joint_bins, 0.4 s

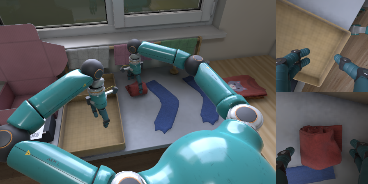R joints 125 46 -72 60 92 -98 49, 661 -128 51, 0 -1 -100, 99 -12 0, 121, tips 0 -70 146, 12 69 147, -12 69 147. L joints 135 74 -70 115 -66 100 -105, 446 160 138, -1 0 -100, -100 0 1, 52, tips 0 35 145, 12 -34 146, -12 -34 147. Torso joints 262. Base. Camera -66 301 721, 64 -39 -65, -52 -85 0

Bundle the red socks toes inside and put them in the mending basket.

124 128 128 131 127 131 131 245 128 128 128 128 128 128 128 128 128 128 128 128 128 128 128 128 105 128 128 128 128 128 128 128 128 128 128 128 128 128
